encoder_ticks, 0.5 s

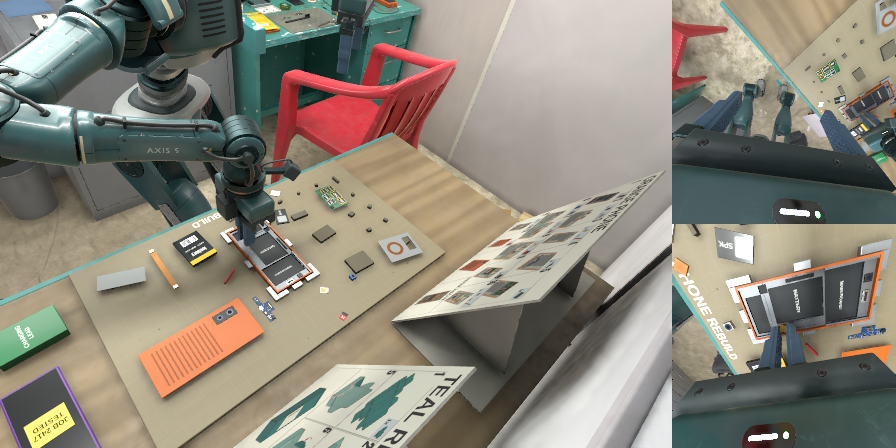R joints 64 88 -77 124 82 -80 -20, 327 -381 47, -1 0 -100, 83 -56 -1, 9. L joints 111 6 -86 83 -70 98 -101, 414 -48 273, 0 0 -100, 0 -100 0, 110. Torso joints 405. Base. Camera 543 -834 614, -9 69 -72, 96 25 12
2775,3050,1173,3455,2983,1137,1822,9,3312,2112,1065,2988,1254,3163,900,110,405,0,0,2048

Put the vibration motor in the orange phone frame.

2766,2946,1177,3463,2944,1109,1936,0,3311,2112,1065,2988,1254,3163,900,110,405,0,0,2048
